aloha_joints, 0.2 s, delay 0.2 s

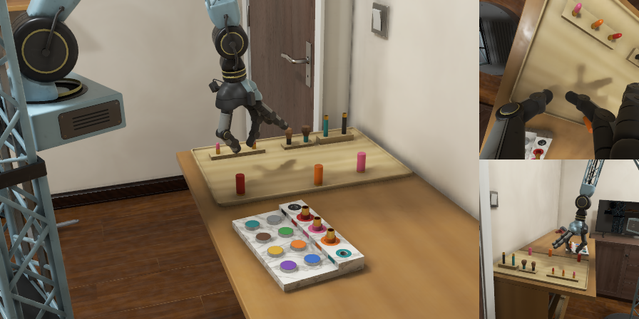R joints 16 31 0 137 15 6 -30, 501 -119 115, 10 0 -99, 99 0 10, 23, tips 0 -24 176, 30 121 160, 0 22 178, -30 122 159. Torso joints 609. Camera -374 -1220 690, 56 72 -41, 78 -63 -4
[0.281, 0.543, 0.001, 2.398, 0.256, 0.106, -0.531, 0.15, 0.000, -0.024, 0.176, 0.030, 0.121, 0.160, 0.000, 0.022, 0.178, -0.030, 0.122, 0.159, 0.609]

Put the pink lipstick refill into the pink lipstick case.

[0.031, 0.563, -0.013, 2.390, 0.296, 0.075, -0.427, 0.15, 0.000, -0.024, 0.176, 0.030, 0.124, 0.158, 0.000, 0.023, 0.178, -0.030, 0.125, 0.157, 0.609]
